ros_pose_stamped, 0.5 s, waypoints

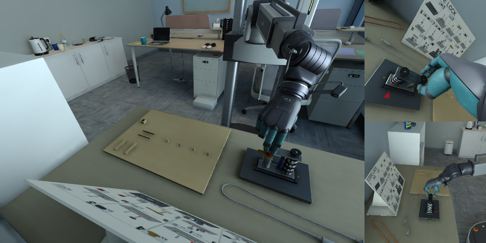R 722 141 111, 2 -5 -100, 97 -24 3, 28, tips 15 26 122, 24 69 123, 6 69 123, -9 31 78, -18 32 70. Base. Camera 1119 88 443, -70 -40 -59, -46 89 -6
pose: {position: {x: 0.7217, y: 0.1410, z: 0.1109}, orientation: {x: 0.787, y: 0.616, z: -0.007, w: 0.027}}
gripper: {position: 0.0278}
thumb: {thumb_x: 0.0147, thumb_y: 0.0260, thumb_z: 0.1222}
index: {index_x: 0.0239, index_y: 0.0690, index_z: 0.1228}
middle: {middle_x: 0.0059, middle_y: 0.0686, middle_z: 0.1226}
ring: {ring_x: -0.0088, ring_y: 0.0313, ring_z: 0.0777}
little: {little_x: -0.0183, little_y: 0.0318, little_z: 0.0698}
base: {forward: 0.0000, left: 0.0000, turn_left: 0.000}

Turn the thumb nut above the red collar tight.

pose: {position: {x: 0.7207, y: 0.1395, z: 0.1118}, orientation: {x: 0.394, y: 0.919, z: 0.013, w: 0.021}}
gripper: {position: 0.0273}
thumb: {thumb_x: 0.0148, thumb_y: 0.0254, thumb_z: 0.1215}
index: {index_x: 0.0239, index_y: 0.0685, index_z: 0.1229}
middle: {middle_x: 0.0059, middle_y: 0.0686, middle_z: 0.1225}
ring: {ring_x: -0.0086, ring_y: 0.0307, ring_z: 0.0766}
little: {little_x: -0.0182, little_y: 0.0319, little_z: 0.0704}
base: {forward: 0.0001, left: -0.0001, turn_left: 0.000}
